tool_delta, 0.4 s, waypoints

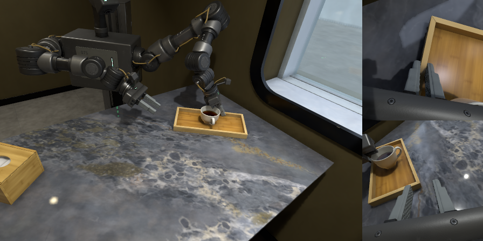R -70 506 776, 85 45 -28, -31 0 -95, 36. L 243 588 897, 55 83 -4, -7 -1 -100, 10. Camera 612, 4 59 81, 100 -7 0

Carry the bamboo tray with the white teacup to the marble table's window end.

R500500502500500500500 L500500500500500500490
